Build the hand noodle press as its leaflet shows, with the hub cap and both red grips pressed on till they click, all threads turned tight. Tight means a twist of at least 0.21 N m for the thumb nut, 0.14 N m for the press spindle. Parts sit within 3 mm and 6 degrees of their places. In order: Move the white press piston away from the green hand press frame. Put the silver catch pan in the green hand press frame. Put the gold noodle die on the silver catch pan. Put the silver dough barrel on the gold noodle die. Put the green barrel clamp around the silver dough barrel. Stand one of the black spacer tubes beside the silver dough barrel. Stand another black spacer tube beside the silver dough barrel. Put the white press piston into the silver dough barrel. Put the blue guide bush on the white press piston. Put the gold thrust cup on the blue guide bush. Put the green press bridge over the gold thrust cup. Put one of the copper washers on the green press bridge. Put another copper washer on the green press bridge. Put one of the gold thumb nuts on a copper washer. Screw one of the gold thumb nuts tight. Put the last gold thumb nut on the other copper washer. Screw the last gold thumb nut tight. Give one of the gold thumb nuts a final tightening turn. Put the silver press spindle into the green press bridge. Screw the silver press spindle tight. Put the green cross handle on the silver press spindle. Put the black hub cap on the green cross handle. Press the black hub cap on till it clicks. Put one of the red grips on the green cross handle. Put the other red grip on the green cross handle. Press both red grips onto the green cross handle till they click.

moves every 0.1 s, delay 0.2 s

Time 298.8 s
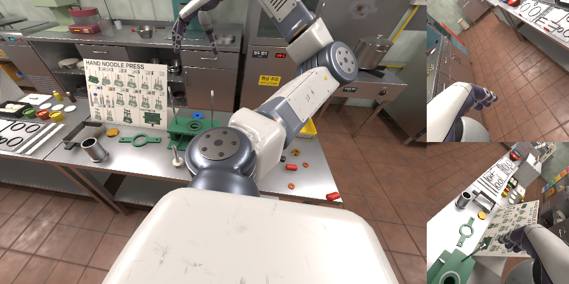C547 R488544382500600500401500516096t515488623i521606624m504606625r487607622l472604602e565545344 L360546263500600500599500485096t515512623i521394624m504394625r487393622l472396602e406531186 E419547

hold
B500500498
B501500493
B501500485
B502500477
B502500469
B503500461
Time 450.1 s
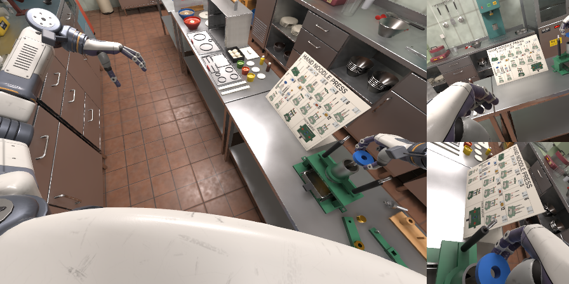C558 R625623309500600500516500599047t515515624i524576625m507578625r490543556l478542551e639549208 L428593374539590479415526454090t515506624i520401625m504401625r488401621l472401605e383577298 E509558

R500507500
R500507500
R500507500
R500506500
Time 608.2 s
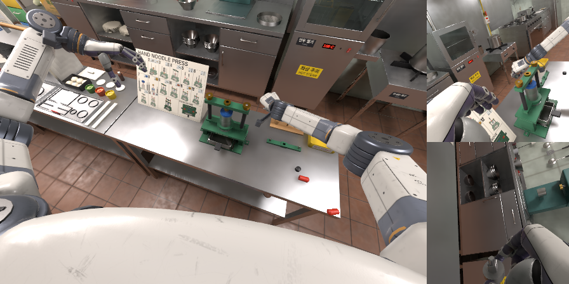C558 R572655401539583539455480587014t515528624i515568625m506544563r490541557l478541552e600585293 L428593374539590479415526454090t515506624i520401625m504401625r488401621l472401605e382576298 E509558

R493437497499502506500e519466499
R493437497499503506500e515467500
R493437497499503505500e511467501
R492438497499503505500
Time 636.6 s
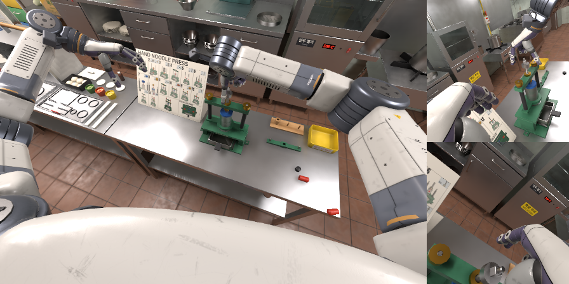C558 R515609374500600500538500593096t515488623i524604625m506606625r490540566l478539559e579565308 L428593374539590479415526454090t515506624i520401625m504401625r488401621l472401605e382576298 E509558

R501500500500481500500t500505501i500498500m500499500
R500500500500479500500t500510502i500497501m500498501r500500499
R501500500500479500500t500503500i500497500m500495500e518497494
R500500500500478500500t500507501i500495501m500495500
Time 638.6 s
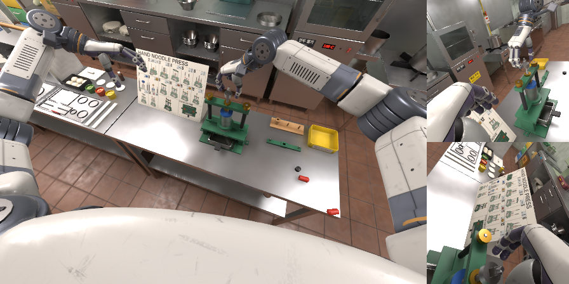C558 R516610374500600500421500561054t515510625i524579625m506580625r490540566l478539559e593567303 L428593374539590479415526454090t515506624i520401625m504401625r488401621l472401605e382576298 E509558

R500505500t500504500i500497500
R500505500t500504500m500499500
R500504500t501515498i500493499m500494498r500500498l501501498
R500502500t500503500i500498500m500498500r500500501l501500500
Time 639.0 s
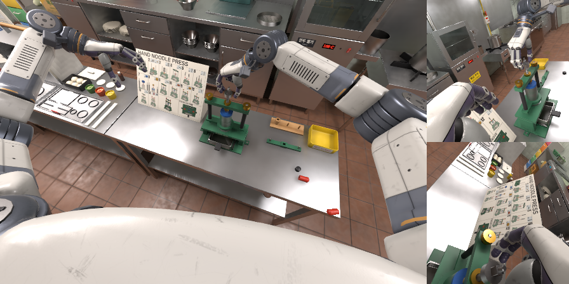C558 R515611374500600500417500556043t515517625i524575625m506574625r490540566l478539559e593568303 L428593374539590479415526454090t515506624i520401625m504401625r488401621l472401605e382576298 E509558

Rt499498500i500501500m500501500r500500501l500500501
Rt499497500i500496500m500497501
Rt499499500i500495500
Rt500499500
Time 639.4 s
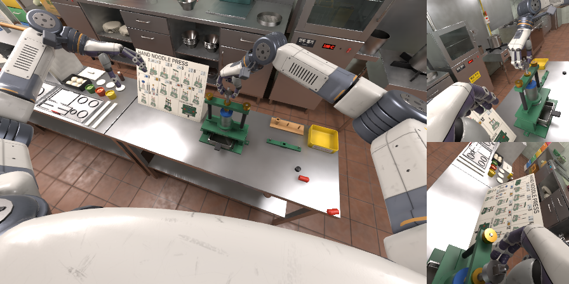C558 R516612374500600500417500556036t515521624i524573625m506573625r490540566l479539559e593569303 L428593374539590479415526454090t515506624i520401625m504401625r488401621l472401605e382576298 E509558

Ri500496500m500495500
Ri500495500m500495500
Ri501500500m500495500
Rt500504500i500499499m500499499
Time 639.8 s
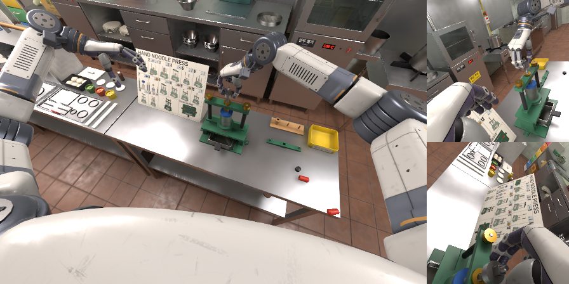C558 R515612374500600500417500556031t515520624i524567625m506567625r490540566l478539560e593569303 L428593374539590479415526454090t515506624i520401625m504401625r488401621l472401605e382576297 E509558

Rt501514498i499494498m500495497r500500498l501500498
Rt502524494i498489497m499490495r500500497l501500497
Rt502524492i498488496m499488495
Rt502522493i498488496r500500497l501500497
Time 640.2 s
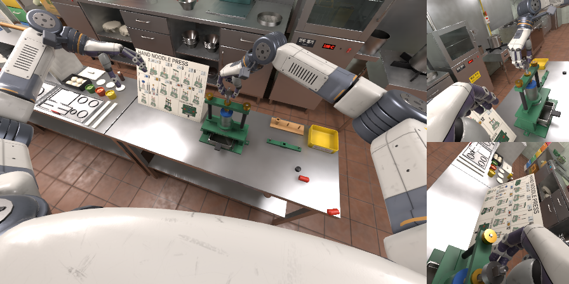C558 R515612374500600500417500556026t515525624i524565625m506565625r490540565l479539559e593569303 L428593374539590479415526454090t515506624i520401625m504401625r488401621l472401605e382576297 E509558

Rt502523493i498486496m500487495r500500497
Rr500500497l500500498
Rr500500497l500500498
hold
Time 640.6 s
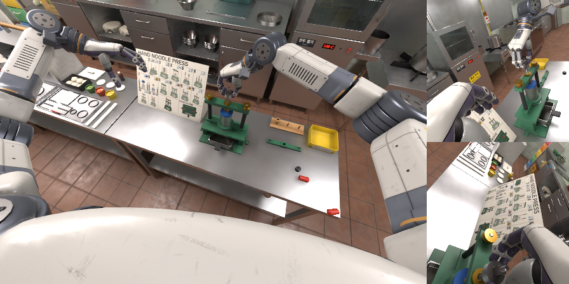C558 R515612374500600500417500556024t515526624i524565625m506564625r490540561l479539555e593569303 L428593374539590479415526454090t515506624i520401625m504401625r488401621l472401605e382576297 E509558

Rt503525492i498486496r500501497l500501498
hold
hold
Rt503527491i497485495m499486495r499501499l500501499
hold
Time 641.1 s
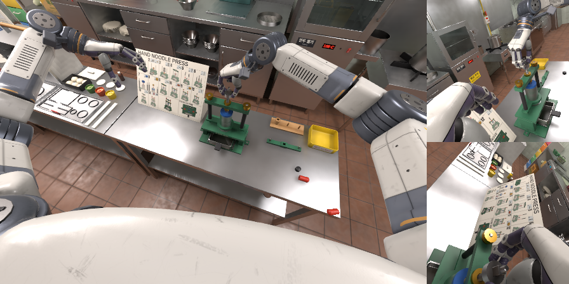C558 R515612374500600500418500557024t515526624i524565625m506564625r491541558l479540553e593569303 L428593374539590479415526454090t515506624i520401625m504401625r488401621l472401605e382576297 E509558

Rl500501499
Rt503528490i498484495m500486494r500501499l500501499
R501500500500502500500
R501500500500509500500
R501500500500516500500
R501500500500520500500e505493499
R501500500500519500500
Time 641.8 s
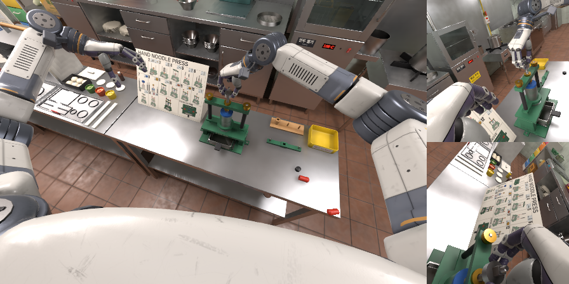C558 R515612374500600500421499562024t514526624i524564625m506564625r490542556l478542551e594568302 L428593374539590479415526454090t515506624i520401625m504401625r488401621l472401605e382576297 E509558

R501500501500514500500
R501500501500510500500t508528490r500501499
R501500501500508499500
R501500501500508499500
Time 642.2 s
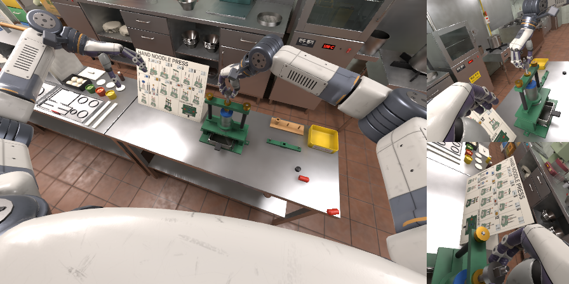C558 R515612374499600500436499577023t511526624i524563625m506565625r490542556l478542551e595567302 L428593374539590479415526454090t515506624i520401625m504401625r488401621l472401605e383576298 E509558

R501500501500507500500
R500500500500500500500t510529490
hold
hold
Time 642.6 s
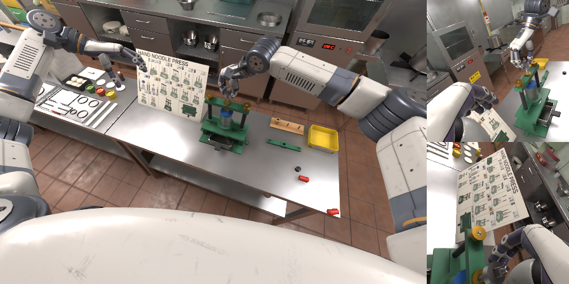C558 R515612374499600501443499582023t511526624i524563625m506565625r490543555l478542551e595567302 L428593374539590479415526454090t515506624i520401625m504401625r488401621l472401605e383576298 E509558

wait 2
R500500500500501500500t511529490i497485494
R501500500500504500500
R502500500499508500500
hold
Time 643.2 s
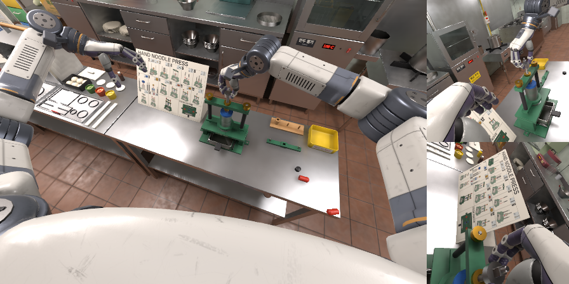C558 R515612374500600501441499581023t512525624i524563625m506564625r490543555l478542551e594567302 L428593374539590479415526454090t515506624i520401625m504401625r488401621l472401605e382576298 E509558

hold
hold
hold
R501500500500501499500t506515496i498492497m500492497
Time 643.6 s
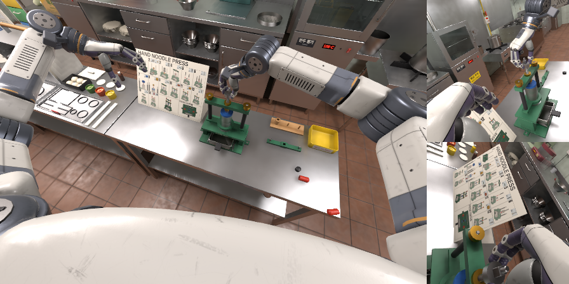C558 R515612374500600500446500584024t512526624i524564625m506564625r490543555l478542551e594567302 L428594374539590479415526454090t515506624i520401625m504401625r488401621l472401605e383576297 E509558

Rt499500500i500499500m500499500
Rt500498500i500502500m500502500
R502500500500501500500t500496500i500504500m500504500
Rt502491500i500510500m500511500r500499502l500499501
Rt502493500i499511500m500510500r500498506l501497503
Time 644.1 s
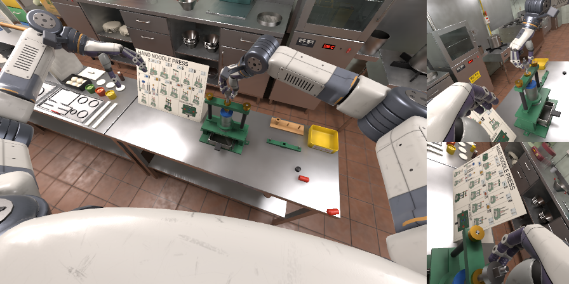C558 R516612374500600500446500584028t511523624i524566625m506567626r490543555l478542551e594566302 L428593374539590479415526454090t515506624i520401625m504401625r488401621l472401605e383576298 E509558

Rt502496500m500506500r500499504l500499504
Rt502500500i500502500r500497504l500499503
Ri500499500r500499505l500501504
Rl501499504
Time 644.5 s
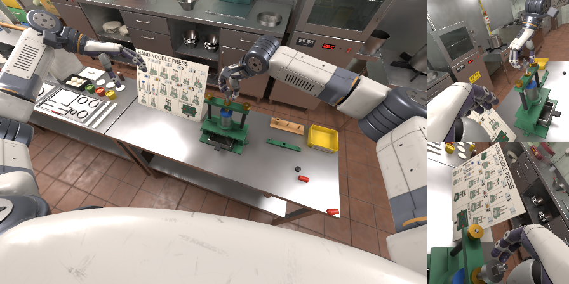C558 R516612374500600500447500585045t514517624i523577625m506576626r490541560l478540554e594567302 L428593374539590479415526454090t515506624i520401625m504401625r488401621l472401605e382576298 E509558

Rt500501500r500501503l501499504
Rr500500502
Rr500500501
hold
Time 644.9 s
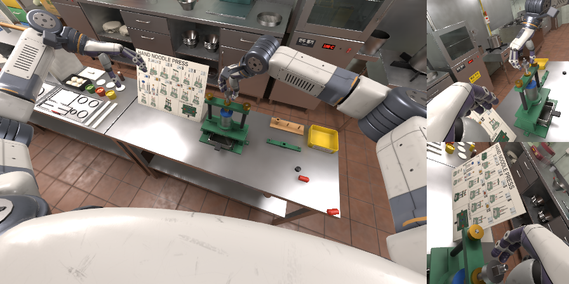C558 R516612374500600500447500585043t515518624i524576625m506576626r490540566l479539559e594567302 L428593374539590479415526454090t515506624i520401625m504401625r488401621l472401605e382576298 E509558

R499496500
R500491500
R500481500
R500474500
R500468500
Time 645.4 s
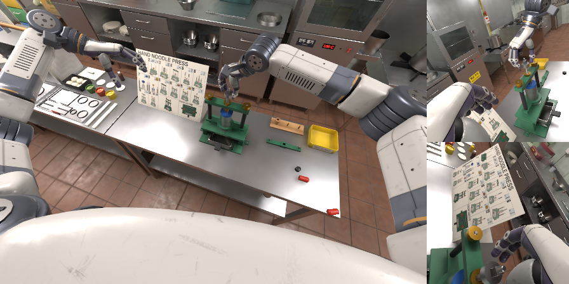C558 R516609374500600500447500585043t515518624i524576625m506576626r490540566l479539559e594565303 L428593374539590479415526454090t515506624i520401625m504401625r488401621l472401605e382576297 E509558

R500469500
R500475500
R500484500
R500493500
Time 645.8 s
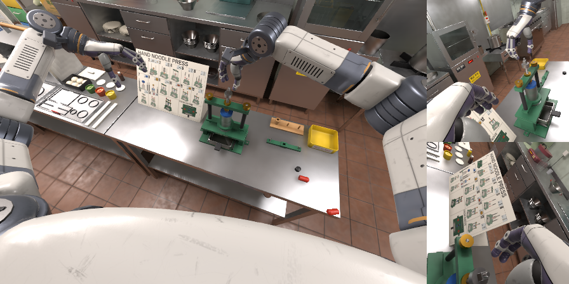C558 R516597374500600500447500585043t515518624i524576625m506576626r490540566l479539559e594560303 L428593374539590479415526454090t515506624i520401625m504401625r488401621l472401605e382577298 E509558

hold
hold
hold
Rt500497501i499504501m500495498
Rt500488502i497514502m499480487
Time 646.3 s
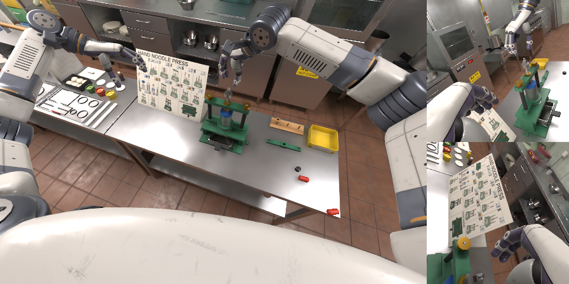C558 R516596374500600500447500585043t515518624i524576625m506576626r490540566l479539559e594559303 L428593374539590479415526454090t515506624i520401625m504401625r488401621l472401605e382576298 E509558

Rt500478501i495524500m499472471
Rt501476499i495523498m500475456
Rt501482497i495515496m501487468
Ri496506498m501497481
Rm500500492
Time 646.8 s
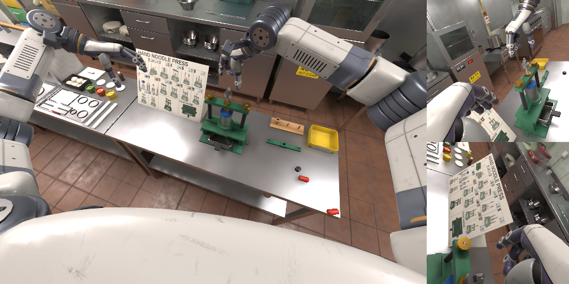C558 R516596374500600500447500585065t515493625i518602625m505545587r490540566l479539559e594559303 L428593374539590479415526454090t515506624i520401625m504401625r488401621l472401605e382576298 E509558

Ri499503499
Rt500501500m500500498
R504504499500502500500e504499498
R510509498500504500500t499503501i500499500e508501496
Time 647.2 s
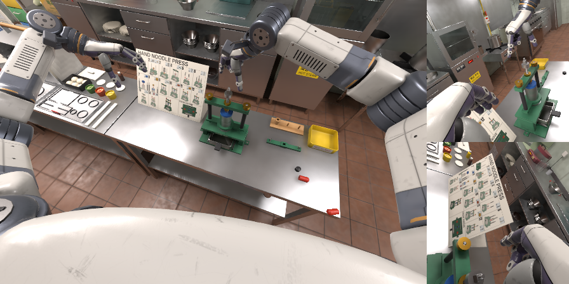C558 R516596374500600500447500585072t515488623i515605624m506544574r490540566l479539559e594559304 L428593374539590479415526454090t515506624i520401625m504401625r488401621l472401605e382576298 E509558

R520517496500507500500i500497501e516505491
R529525494500509500500t500504501i500495501
R534529493500511500500
R536531493500511500500t500505501i500495501
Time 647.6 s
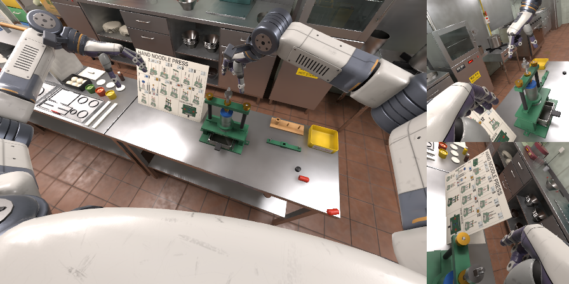C558 R520600373500600500452500588068t515490624i515603624m506544574r490540566l479539559e599561301 L428594374539590479415526454090t515506624i520401625m504401625r488401621l472401605e383576297 E509558

R536531493500512500500t500506501i500493501
R536533493500512500500t500504500i500496500
R536532493500512500500t500504501i500496501
R536532493500512500500t500513501i500487501m500500497r500501498l500501498e519512481
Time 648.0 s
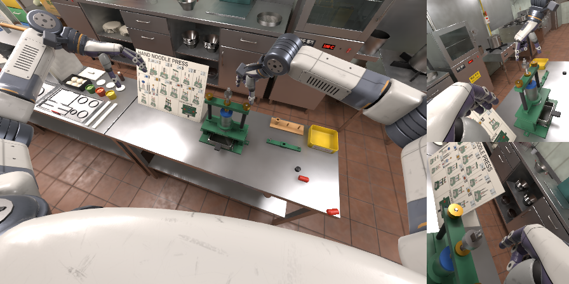C558 R534612370500600500466500594058t515497625i515595626m506544574r490540566l479539559e608567293 L428594374539590479415526454090t515506624i520401625m504401625r488401621l472401605e382577297 E509558

R537532493500512500500t500502499i500498499m500499500r499500500l500500501e518510481
R536532492500512500500i500501499m500500501r500500501l500500501
R536531492500512500500t500497499i500503499
R536532492500513500500t500502500i500495500
